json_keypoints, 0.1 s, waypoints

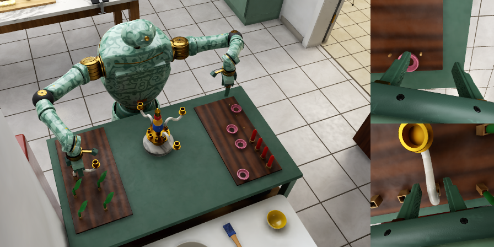R 583 -427 65, 0 -1 -100, 100 0 0, 38. L 394 398 123, 0 0 -100, -96 27 0, 70. Base. Camera 1548 -370 1509, -57 27 -78, 38 92 4
{"right": {"points": [584.0, -425.7, 185.2, 554.4, -427.0, 65.3, 612.6, -426.9, 65.0]}, "left": {"points": [394.9, 398.6, 243.4, 350.9, 410.4, 123.5, 437.9, 385.8, 123.3]}, "base": [0.0, 0.0, 0.000]}

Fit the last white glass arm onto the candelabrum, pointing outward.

{"right": {"points": [584.0, -425.6, 185.7, 568.4, -426.9, 65.7, 598.6, -426.9, 65.6]}, "left": {"points": [394.6, 399.4, 242.8, 350.7, 411.5, 122.9, 437.5, 386.3, 122.7]}, "base": [0.1, 0.0, 0.000]}
